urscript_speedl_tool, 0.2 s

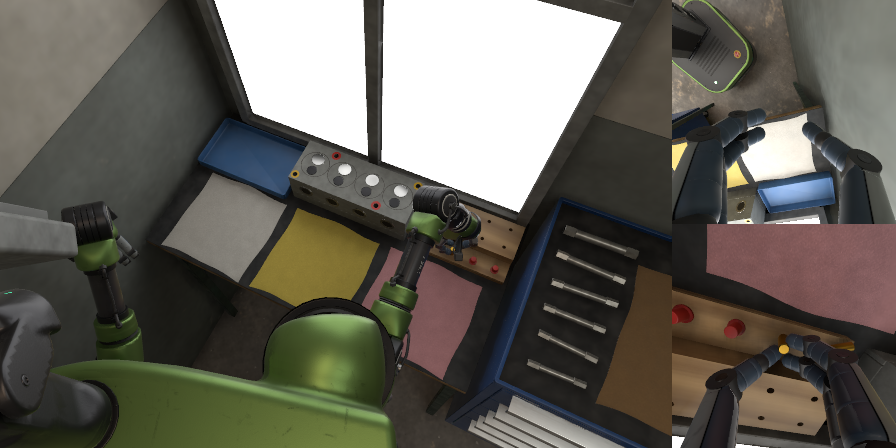R 207 1204 513, -2 100 1, -100 -3 8, 1, tips 0 -11 145, 12 11 147, -12 4 145. L -561 1033 462, 0 100 0, -69 0 72, 40, tips 0 29 146, 12 -28 147, -12 -28 147. Base. Camera 1247, -6 90 44, 100 7 0

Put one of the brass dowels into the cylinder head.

speedl(in_tool([0.001, 0.001, -0.015, 0.00, 0.00, 0.00]), a=5) # right
rq_move(255) # right
set_thumb([0.000, 0.000, 0.000]) # right
set_index([0.000, 0.000, 0.000]) # right
set_middle([0.000, 0.000, 0.000]) # right
speedl(in_tool([0.000, 0.000, 0.000, 0.00, 0.00, 0.00]), a=5) # left
rq_move(174) # left
set_thumb([0.000, 0.000, 0.000]) # left
set_index([0.000, 0.000, 0.000]) # left
set_middle([0.000, 0.000, 0.000]) # left
set_base([0.000, 0.000, 0.00])
